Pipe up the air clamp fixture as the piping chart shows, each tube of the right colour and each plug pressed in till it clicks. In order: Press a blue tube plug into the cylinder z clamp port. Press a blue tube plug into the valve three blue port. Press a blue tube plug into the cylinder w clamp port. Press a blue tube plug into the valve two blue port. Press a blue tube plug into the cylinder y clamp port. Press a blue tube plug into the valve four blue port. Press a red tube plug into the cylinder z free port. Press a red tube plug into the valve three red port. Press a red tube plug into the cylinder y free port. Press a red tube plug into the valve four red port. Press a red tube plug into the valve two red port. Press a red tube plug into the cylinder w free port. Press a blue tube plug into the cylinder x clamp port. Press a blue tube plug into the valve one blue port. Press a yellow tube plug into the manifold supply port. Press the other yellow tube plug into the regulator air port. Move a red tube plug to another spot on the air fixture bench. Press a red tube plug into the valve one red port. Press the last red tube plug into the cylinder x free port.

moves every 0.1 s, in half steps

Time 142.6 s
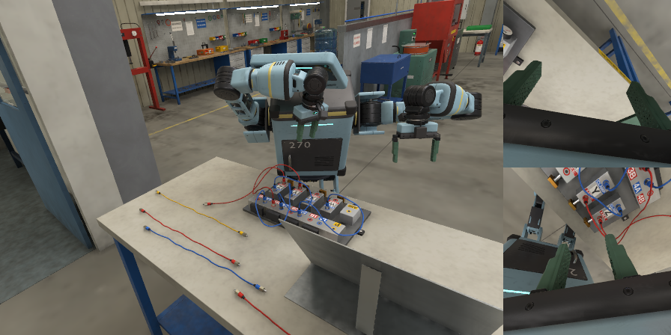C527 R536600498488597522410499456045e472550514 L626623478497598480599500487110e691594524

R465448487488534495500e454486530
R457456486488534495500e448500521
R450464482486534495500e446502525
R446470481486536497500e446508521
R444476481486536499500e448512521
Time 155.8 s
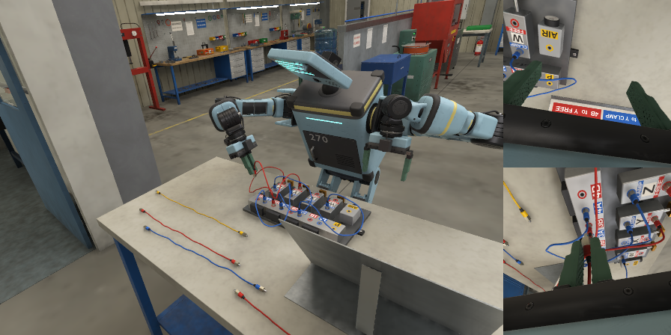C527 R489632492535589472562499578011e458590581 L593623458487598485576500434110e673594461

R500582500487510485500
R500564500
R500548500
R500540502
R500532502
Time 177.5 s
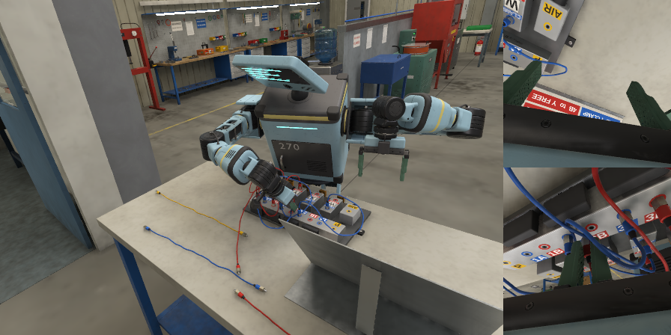C527 R522653465544583533442498582010e451606509 L589623454492598482592500460110e665594481

hold
R492500505
R483500508
R483500508
R488500505
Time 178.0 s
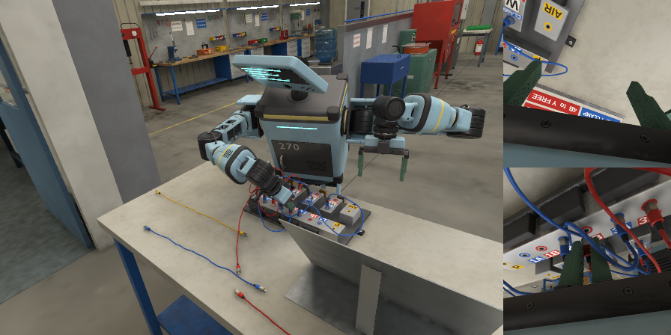C527 R519653467544583533443498582010e449606510 L589623455492598482592500460110e665594481

R494502503
hold
R500508500
R500516500
R500522502
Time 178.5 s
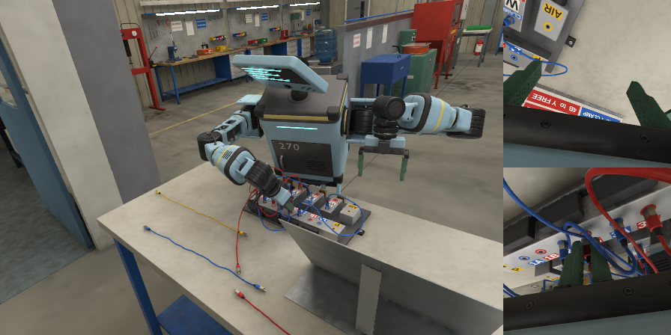C527 R519654467545583533442499582010e448607510 L589623455492598482592500460110e665594481

R500524502
R500528502
R500532502
R500526502
hold
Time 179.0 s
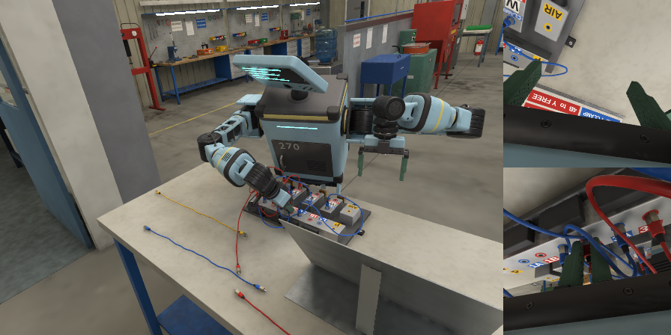C527 R519655467546583533442499582010e448608511 L589623455492598482592500460110e665594481

hold
R500512502500500502500
R500500500500500500500
R500496500
hold
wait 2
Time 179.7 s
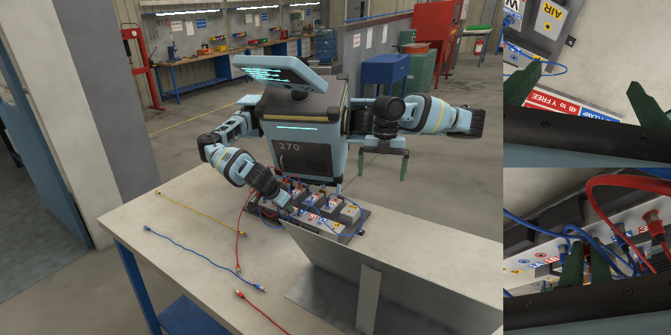C527 R519655467546583533442499582010e448608511 L589623454492598482592500460110e665594481

R500498500500500500512
R500500500
hold
hold
hold
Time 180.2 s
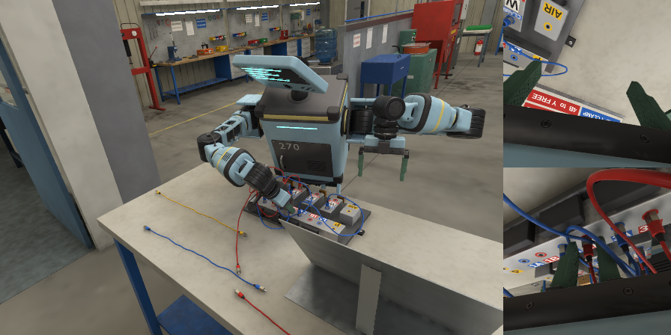C527 R519655466546583533442499582022e448608511 L589623454492598482592500460110e665594481

hold
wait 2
R492484495
R481466488
R472450480
R466442477
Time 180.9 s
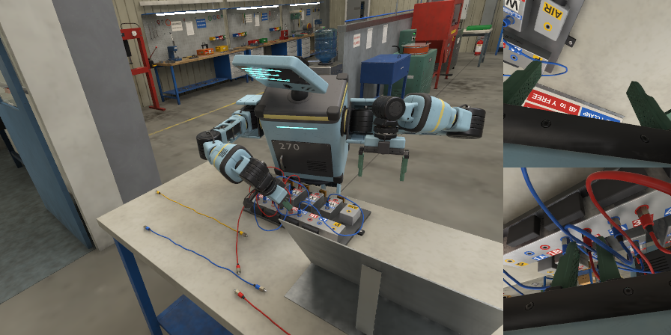C527 R515649464546583533442499582022e447605511 L589623455492598482592500460110e665594481

R459428471
R455420468
R453414468
R460418479
R483434516
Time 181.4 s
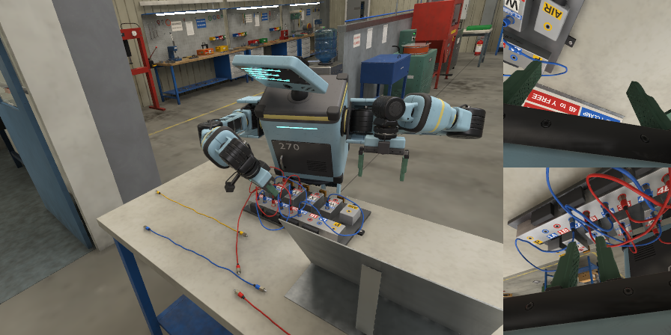C527 R504628457546583533442499582022e451594510 L589623454492598482592500460110e665594481

R509452553
R522474568
R526488562
R524496548
R517498535
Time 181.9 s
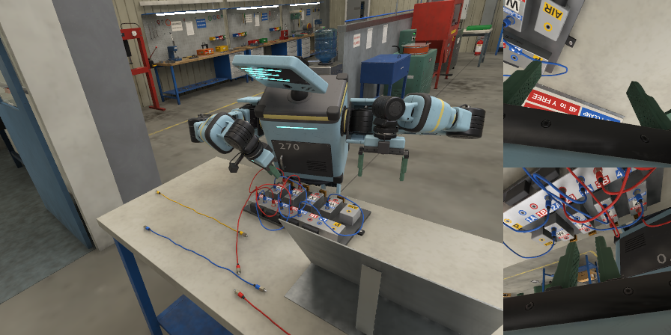C527 R508621471545583532442499582022e441591516 L589623455492598482592500460110e665594481

R510500519
R503500508
hold
hold
hold
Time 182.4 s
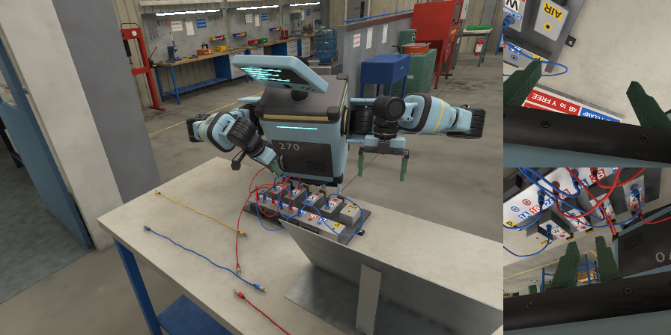C527 R509620474545583533442499582022e439591517 L589623454492598482592500460110e665594481

B500504507
B500511518
B501519531
B501526541
B501530548
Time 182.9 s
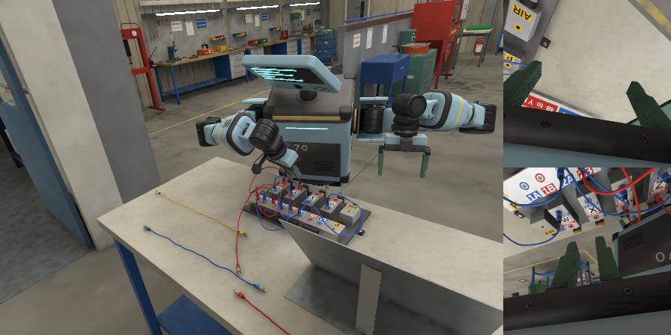C527 R528621467542583537434499575022e451591505 L610623455494598481595500470110e679594488

B501532551
B501532552
B501530550
B501526543
B501520533
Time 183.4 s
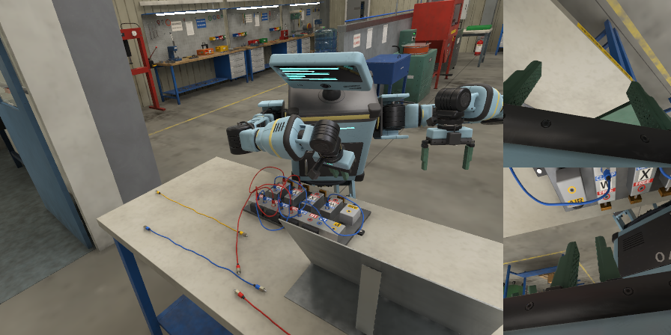C527 R563621458534583544422499562022e481591481 L645623462497598480599501487110e707594507

B500512521
B500505509
hold
hold
hold
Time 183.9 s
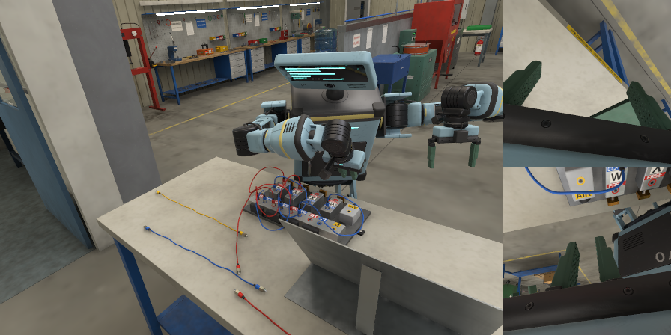C527 R566621458533583545420499560022e487591477 L649623463498598480599500490110e713594511

hold
hold
hold
hold
R480498498489494509523
R455494496477486516500
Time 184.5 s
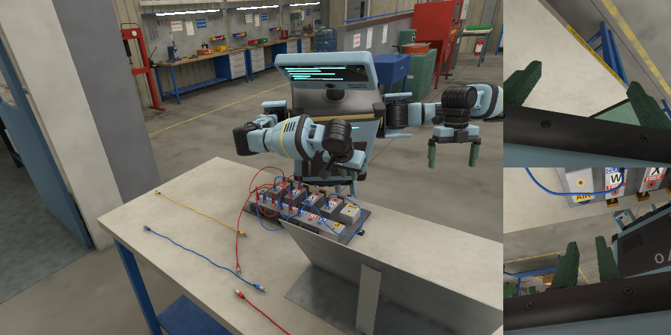C527 R565621458530585543419499559023e487590478 L649623463498598480599500490110e713594511

R435490494472484519500
R421490493472484519500
R405490492472484519500
R395492493471484517500
R391494494471484515500
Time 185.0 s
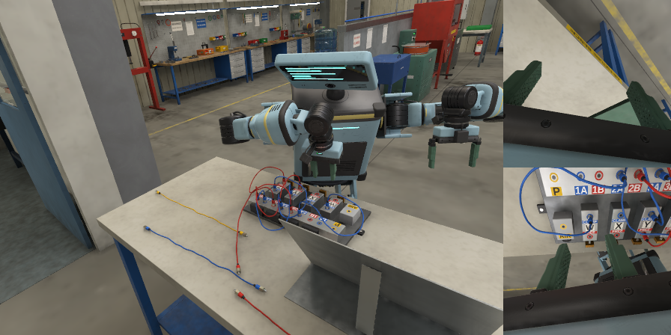C527 R543618455511597521411500546045e473583485 L649623463498598480599500490110e713594511

R391494492471484515500
R391496492471484515500
R391496492469484515500
R392498485469484513500
R394498477469484513500e435510564
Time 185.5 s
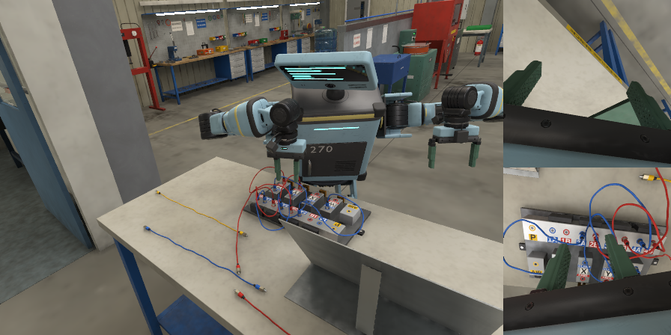C527 R513617452498600493405500532045e454583499 L649623463497598480599500490110e713594511

R397498467469484511500e441514563
R402498457469484509500e451520557
R408498442467484509500e460520550
R416500431467484509500
R427508422466484507500
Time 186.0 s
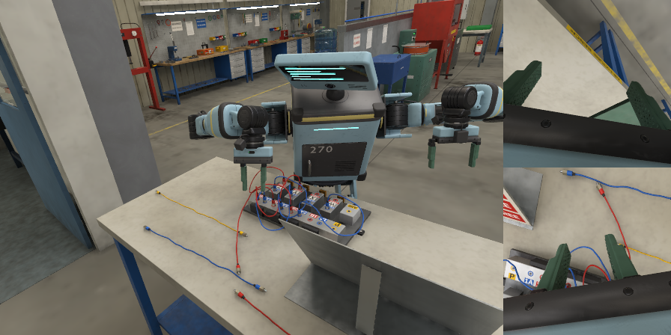C527 R487617438493593463402500518045e441588514 L649623464498598480599500490110e713594511

R435516419466484505500
R445542427466484505500
R454566438466484503500
R468588457466484501500
R482602474464484501500e476548548
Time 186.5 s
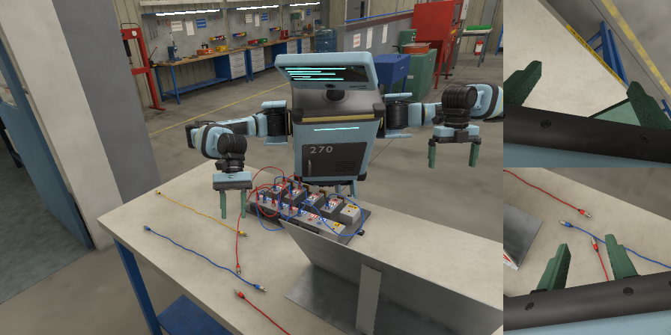C527 R474630420498577436400500503045e435600521 L649623463498598480599500490110e713594511

R493606487466484499500
R497602492466482497500
R500592496466482497500
R500576498467484495500
R502560500480490496500
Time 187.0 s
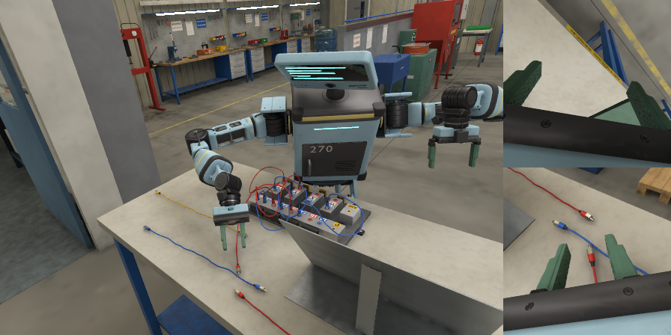C527 R472654418510553416401500487045e431611532 L649623463498598480599500490110e713594512

R502546500
R504526500
hold
hold
hold
R500502498500500500480
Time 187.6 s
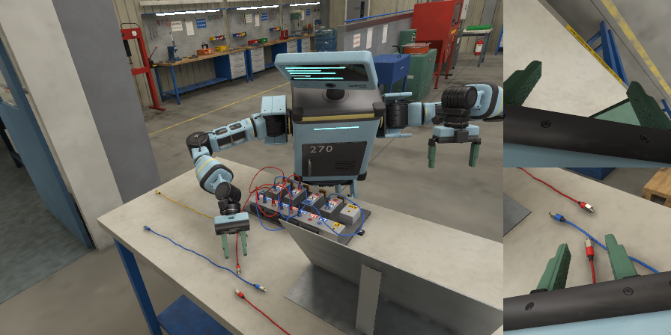C527 R472661418512550414401500486045e432615532 L649623463498598480599500490110e713594512

R499506494
R501508494
R501508494
R503510494
R503510494
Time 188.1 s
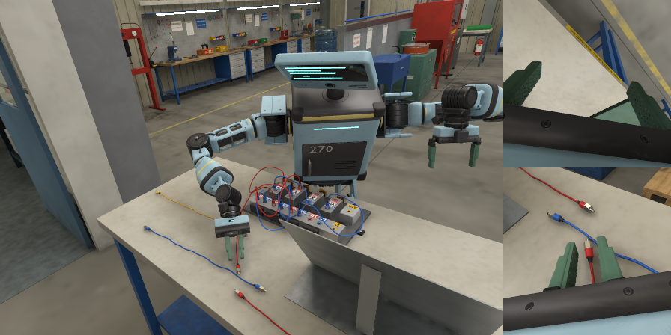C527 R472663416512550414401500486025e432616530 L649623463498598480599500490110e713594512

R501510494
R501508492
R501508492
R501508494
R501510494e501498492
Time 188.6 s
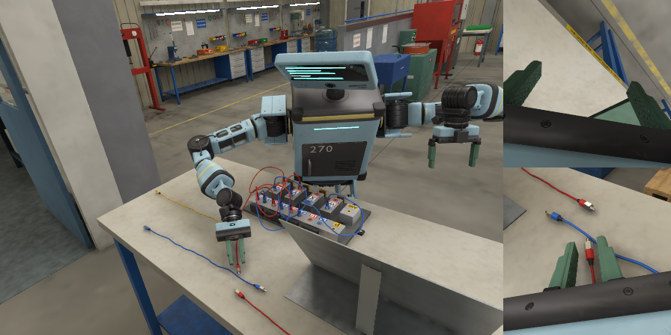C527 R473665414512550414401500486025e433617528 L649623463498598480599500490110e713594512

R501510494
R500510498
R500510500
R500512500500498500500
R500510500
